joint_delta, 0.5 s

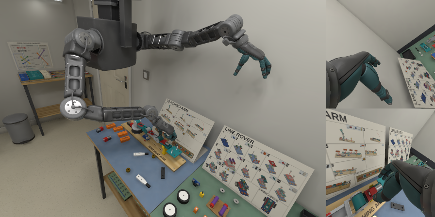R joints 24 33 -60 100 22 -49 45, 471 -48 1001, -7 19 -98, 94 33 0, 53, tips 15 13 125, 24 81 125, 6 82 125, -10 40 66. L joints 95 -7 -63 27 34 -73 28, 790 54 1452, 14 25 -96, -99 2 -14, 96, tips 15 12 123, 21 -106 124, 4 -106 125, -13 -107 122. Torso joints 623. Base. Camera 771 -719 1591, -40 78 -47, 86 50 10

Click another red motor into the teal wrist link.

R591526421463688562248481t500508500i500489500m500488500r500500500 L500500500499500500500500t500500500i500500500m500500500
